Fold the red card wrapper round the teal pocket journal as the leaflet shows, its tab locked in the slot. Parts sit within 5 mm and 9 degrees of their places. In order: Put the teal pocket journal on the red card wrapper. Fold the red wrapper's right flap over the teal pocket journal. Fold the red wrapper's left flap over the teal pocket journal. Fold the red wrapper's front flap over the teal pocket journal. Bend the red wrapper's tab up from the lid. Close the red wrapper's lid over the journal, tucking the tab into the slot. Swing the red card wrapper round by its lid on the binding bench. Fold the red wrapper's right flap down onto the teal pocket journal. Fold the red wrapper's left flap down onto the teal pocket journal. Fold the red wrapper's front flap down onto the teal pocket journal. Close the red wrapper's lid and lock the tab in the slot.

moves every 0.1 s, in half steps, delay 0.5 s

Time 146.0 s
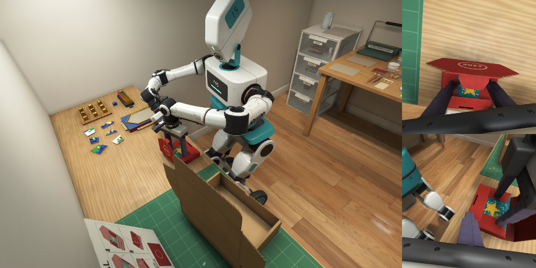C542 R458698469555575465441505419000e423664566 L453701446500600500420500560078e517626407

L498438503501496503500
L498422503500490500460
L494412506500484500460e502458520
L492408505500482500460e501456524
L482410498501484498460e489464529
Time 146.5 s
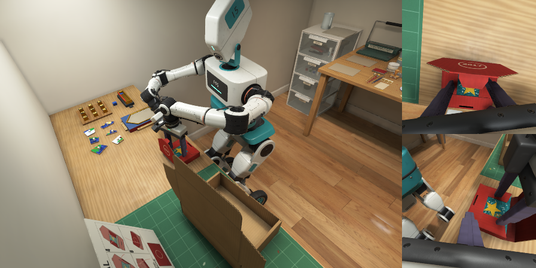C542 R458698469556575464441505419000e423664566 L453699446500600500420500560078e517626407

L466422490503484495462e474474534
L443456474505490492500e452492539
L426490461508496491500
L425522458509500489500
L438546466510500487500
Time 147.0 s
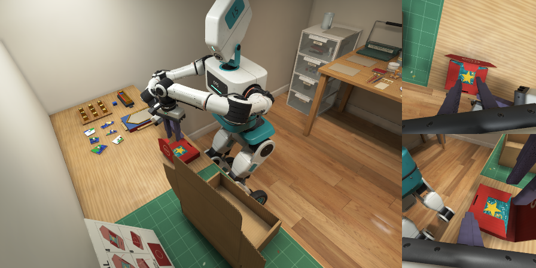C542 R458698469556575464441505419000e423664566 L452676447499600500413499549038e518617410

L466574483508500486500
L490592496508502486500
L502588504509502489500
L505570503508500491500
L502540501
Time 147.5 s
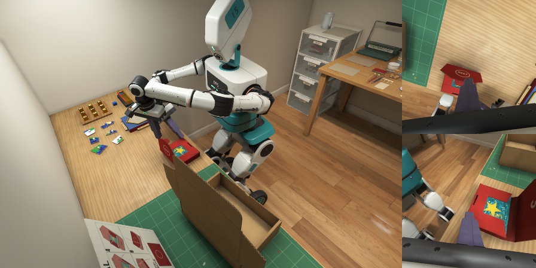C542 R458698469556575464441505419000e423664566 L435670439508599508410504544000e504617421

L499512502501500498500
hold
L498500499
hold
L500508500
